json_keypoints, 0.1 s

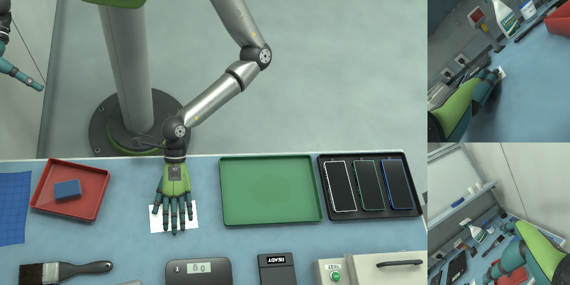R 532 -88 1163, 54 71 -45, 77 -63 -7, 96, tips 15 -12 123, 21 106 124, 4 106 125, -13 107 122, -28 104 102. L 598 246 806, 29 5 -96, -94 -15 -29, 31, tips 56 -104 74, 27 -144 94, 5 -156 97, -18 -146 96, -40 -123 85. Camera 908 292 1878, -44 5 -90, -10 99 10
{"right": {"points": [467.4, -173.9, 1217.0, 487.4, -51.9, 1167.2, 577.2, -124.9, 1159.6], "thumb": [14.9, -12.0, 123.1], "index": [21.1, 105.6, 124.2], "middle": [3.9, 106.3, 125.3], "ring": [-12.6, 106.7, 121.6], "little": [-28.1, 104.4, 102.2]}, "left": {"points": [563.6, 240.7, 920.3, 574.0, 242.4, 798.1, 622.4, 250.1, 813.0], "thumb": [55.6, -103.8, 74.1], "index": [27.3, -143.8, 93.9], "middle": [4.7, -156.2, 97.0], "ring": [-18.0, -146.1, 96.1], "little": [-40.2, -122.9, 85.3]}}

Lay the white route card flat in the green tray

{"right": {"points": [467.2, -173.9, 1217.1, 487.4, -52.0, 1167.2, 577.2, -125.1, 1159.7]}, "left": {"points": [522.4, 230.8, 919.5, 533.1, 232.0, 797.5, 579.8, 241.3, 811.8], "thumb": [56.2, -104.1, 74.3], "index": [26.4, -142.5, 96.5], "middle": [4.8, -154.5, 100.8], "ring": [-18.0, -144.8, 97.5], "little": [-39.8, -122.1, 85.9]}}
